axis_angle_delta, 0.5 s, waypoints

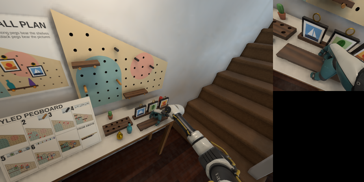R 520 -466 16, 3 34 -94, 100 -1 2, 44, tips 15 6 124, 15 88 126, 6 44 74, -10 40 66, -21 39 60. Base. Head -30 27. Camera 132 -51 645, 71 -44 -55, -49 -87 6

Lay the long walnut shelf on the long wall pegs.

position: -0.1 0.0 -0.1; rotation: -0.43 0.69 -0.58 0.1; gripper: 2.2; thumb: 0.1 2.0 -0.2; index: 0.2 -1.8 -0.1; middle: 0.0 0.0 -0.3; ring: 0.0 0.0 -0.2; little: 0.0 0.0 -0.2
base: 0.0 0.0 0.0
head: 0.1 0.1
